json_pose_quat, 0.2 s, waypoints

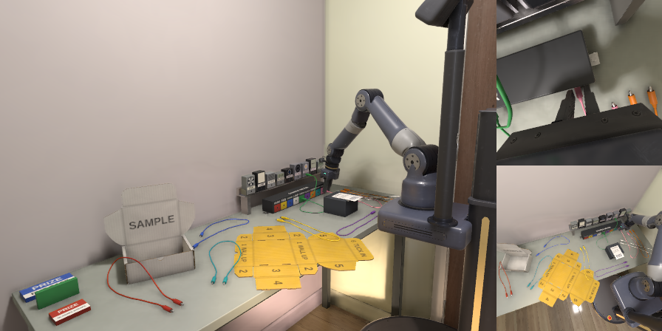R 597 -182 29, 23 0 -97, -1 -100 0, 20. Base. Camera -391 1384 549, 69 -69 -20, -71 -70 -4
{"arm": {"position": [0.597, -0.182, 0.029], "rotation": [0.002, -0.993, 0.007, -0.118], "gripper": 0.020}, "base": [0.000, 0.000, 0.000]}

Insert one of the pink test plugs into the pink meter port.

{"arm": {"rotation": [0.001, -0.993, 0.007, -0.118], "gripper": 0.025}}
